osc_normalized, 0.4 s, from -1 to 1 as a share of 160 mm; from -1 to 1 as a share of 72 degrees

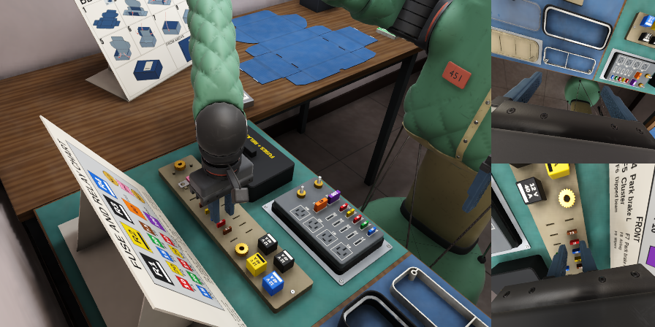R 787 -117 59, -1 -1 -100, 100 -2 -1, 24. L 615 283 278, 0 0 -100, 0 -100 0, 110. Camera 1098 324 686, -47 -57 -68, -79 61 3

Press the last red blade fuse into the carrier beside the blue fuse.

[0.010, -0.005, -0.140, 0.000, 0.000, 0.000, 0.57, 0.000, 0.001, 0.000, 0.000, 0.000, 0.000, -1.00]
